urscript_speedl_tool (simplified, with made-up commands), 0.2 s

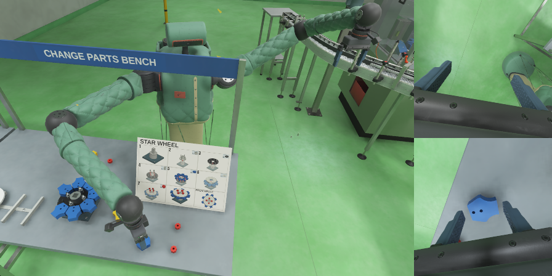R -239 923 449, 0 100 0, -55 0 84, 70. L 670 456 1074, 0 100 0, -99 0 -14, 110. Base. Camera 970, 2 66 75, 100 -3 0

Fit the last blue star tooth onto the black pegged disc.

right: speedl(in_tool([0.006, 0.002, 0.000, 0.00, 0.00, 0.00]), a=5)
right: rq_move(92)
left: speedl(in_tool([0.000, 0.000, 0.000, 0.00, 0.00, 0.00]), a=5)
left: rq_move(0)
set_base([0.000, 0.000, 0.00])
